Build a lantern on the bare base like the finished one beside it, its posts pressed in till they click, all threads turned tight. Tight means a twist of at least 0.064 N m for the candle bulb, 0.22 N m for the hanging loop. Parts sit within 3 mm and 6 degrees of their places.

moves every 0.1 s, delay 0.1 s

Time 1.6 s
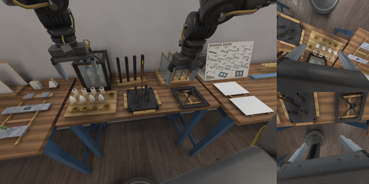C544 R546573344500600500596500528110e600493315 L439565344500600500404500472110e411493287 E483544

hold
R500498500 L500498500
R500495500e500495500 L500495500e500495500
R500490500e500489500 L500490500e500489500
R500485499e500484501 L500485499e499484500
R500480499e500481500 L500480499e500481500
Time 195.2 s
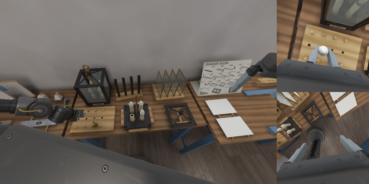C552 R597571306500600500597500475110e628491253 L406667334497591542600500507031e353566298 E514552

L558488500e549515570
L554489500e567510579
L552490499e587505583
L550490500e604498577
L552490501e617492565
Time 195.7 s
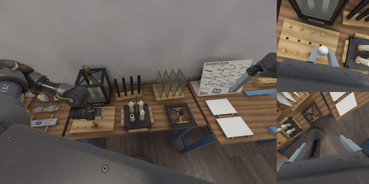C552 R597571306500600500597500475110e629491252 L435661333499591542600498507031e390570335 E514552

L555490501e623484549
L559489500e625475531
L564488499e623463515
Re501500500 L566488498e615457498
L564491497e588465489
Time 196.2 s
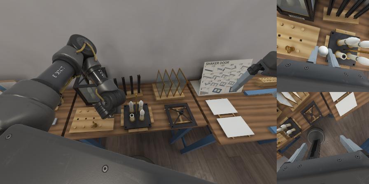C552 R597570306500600500597500475110e628490252 L466654333497591542600500507031e451554349 E514552

Re501498501 L559496498500500500500e560483486
L545506498e536501489
L531511500
L514516500
L504513500
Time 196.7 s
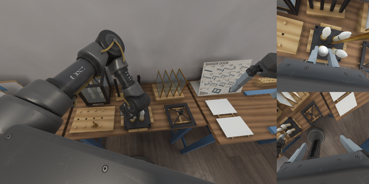C552 R597571306500600500597500475110e628491252 L487658332496591542600500507031e471554344 E514552

L500509499
L500504499
L500501500
hold
hold
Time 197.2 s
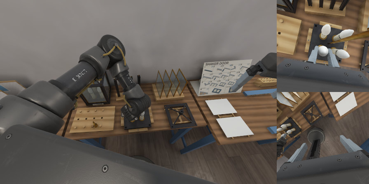C552 R597571306500600500597500475110e628491252 L488660332497591542600500507031e470557344 E514552

L499501500
L499503500
L500505499
L500505499
L500504500
hold
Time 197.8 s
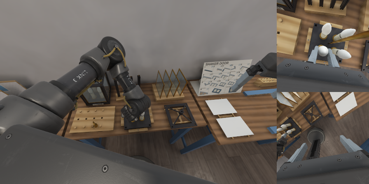C552 R597571306500600500597500475110e628491252 L488662332497591542600500507031e470559344 E514552

hold
hold
L499501500
L500503500500503499500
L500503500500516499500
L500502500500531500500
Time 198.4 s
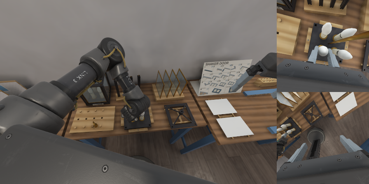C552 R597571306500600500597500475110e628491252 L487663332498591542600500506031e469559344 E514552

L500502500500538500500
L500502500500536500500e439503512
L500502499500533500500
L500502499500533500500
L500502500500534501500
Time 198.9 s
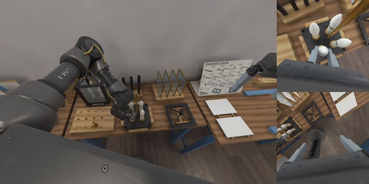C552 R597571306500600500597500475110e628491252 L488663332525590535583499444031e435562350 E514552

L500502500500534501500
L500502500500537500500
L500502499500544501500e452511488
L500502499500550501500e459515487
L499502499500553500500
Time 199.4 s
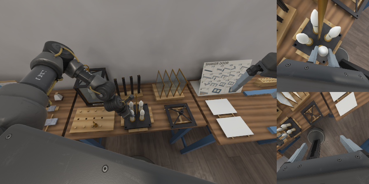C552 R597571306500600500597500475110e628491252 L488663332541591511527499404031e409566345 E514552

L499502499500553500500
L499502500501554501500
L499502500501550501500
L499501500501535500500
L499501501501519500515
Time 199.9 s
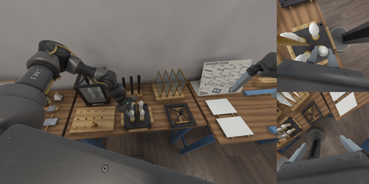C552 R597571306500600500597500475110e628491252 L488663331535590476445499416031e414562347 E514552

L499501501501508500500
hold
hold
L500500500500500500500
hold
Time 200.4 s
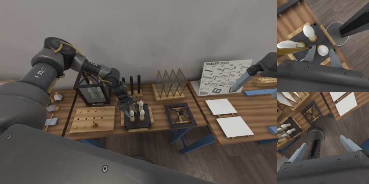C552 R597571306500600500597500475110e628491252 L488664331531590471432500427046e419560348 E514552

L501500500500495500500
L501500500500474500500
L500500500500452500500e468514490
L499500500500442500500
L499499501500441500500
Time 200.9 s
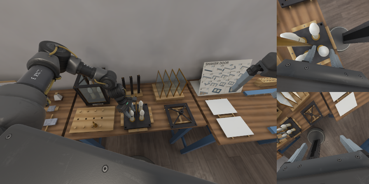C552 R597571306500600500597500475110e628491252 L488664331540591488471500404046e408565345 E514552

L500499501500442500500
L501500501500445500500e513520500
L501500502501453500500e523521502
L501500502501462500500
L500500501500466500500
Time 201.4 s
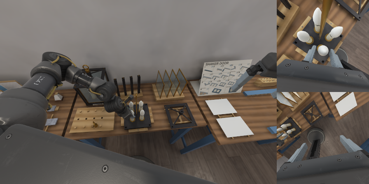C552 R597571306500600500597500475110e628491252 L488664332534591525561499421046e415575345 E514552

L499500500500467501500
L499500501500468501500
L500500502501467501500e573491504
L500500502501467501500e578480500
L499500502500462502500e583472493
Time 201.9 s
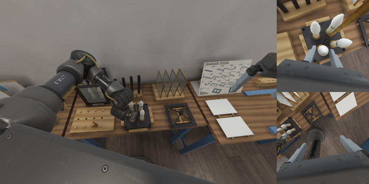C552 R597571306500600500597500475110e628491252 L488664332515591539595498468046e448571347 E514552

L498499502500455502500e583465486
L497499501500452502500e571466482
L498498501501458502500e547477485
L498499501501469501481
L498499501500484501500
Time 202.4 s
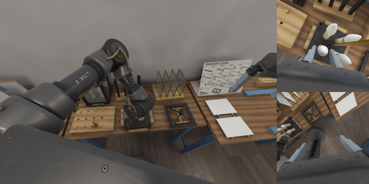C552 R597571306500600500597500475110e628491253 L487664332484591539592499540046e476559341 E514552

hold
L499500500500499500500
L500500500
hold
L500500500500508500495
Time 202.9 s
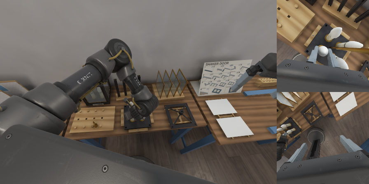C552 R597571306500600500597500475110e628491252 L487664332480591537587500548031e476559341 E514552

L500500501500530500500e493497503
L501501500500547500500
L501500500500548500500
L501500500500541500500
L500501500499537501500e447500515
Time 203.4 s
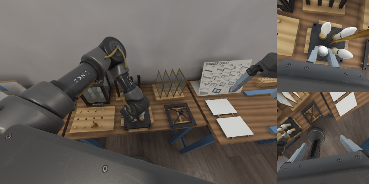C552 R597571306500600500597500475110e628491252 L488663332505590542599499489031e464558346 E514552

L500501499499535501500
L500501499500534500500
L500501499500533500500
L500501500500533500500e436505499
L500501500500535501500
